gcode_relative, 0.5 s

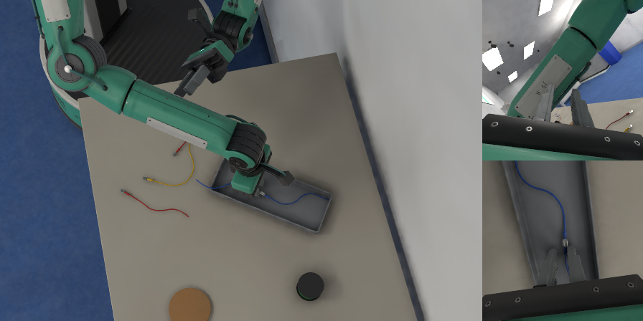R 703 -408 19, 17 4 -98, 18 -98 -1, 15. L 496 -376 213, 6 -97 24, -56 -24 -80, 26. Camera 947 -979 1703, -17 33 -93, 84 54 4

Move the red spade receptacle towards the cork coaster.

T1 G91 G1 X-46.8 Y-11.6 Z63.6 A9.6 B-4.4 C18.6 S31.4
